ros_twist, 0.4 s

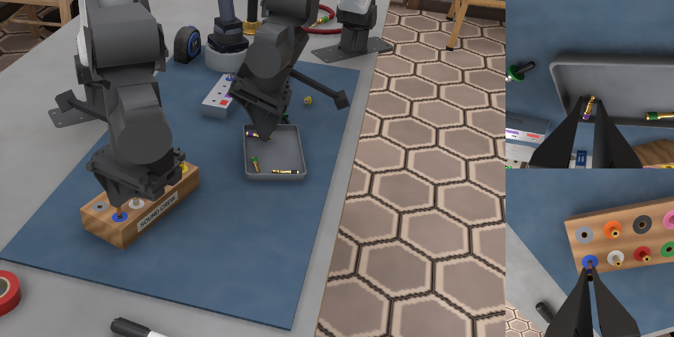R 418 -392 72, 0 1 -100, -49 87 1, 8. L 302 -82 17, -24 -29 -93, 77 -64 0, 19. Camera 1022 -548 583, -68 42 -60, 50 87 4

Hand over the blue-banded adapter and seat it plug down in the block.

right_twist: {linear: {x: 0.000, y: 0.000, z: 0.000}, angular: {x: 0.00, y: 0.00, z: 0.00}}
right_gripper: {position: 0.000}
left_twist: {linear: {x: 0.000, y: 0.000, z: 0.000}, angular: {x: 0.00, y: 0.00, z: 0.00}}
left_gripper: {position: 0.000}
